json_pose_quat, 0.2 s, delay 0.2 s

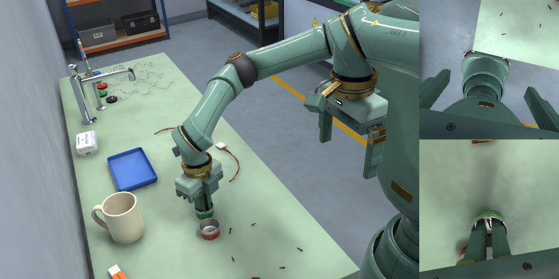R 555 -198 814, 0 0 -100, -90 -44 0, 9. L 347 34 1055, 0 0 -100, 0 -100 0, 110. Camera 732 483 1482, -25 -79 -55, -92 37 -11
{"right": {"position": [0.555, -0.198, 0.814], "rotation": [0.002, -0.850, 0.527, 0.001], "gripper": 0.009}, "left": {"position": [0.347, 0.034, 1.055], "rotation": [0.000, -1.000, 0.000, 0.000], "gripper": 0.110}}

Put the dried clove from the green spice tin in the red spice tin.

{"right": {"position": [0.555, -0.197, 0.812], "rotation": [0.002, -0.850, 0.527, 0.000], "gripper": 0.006}}
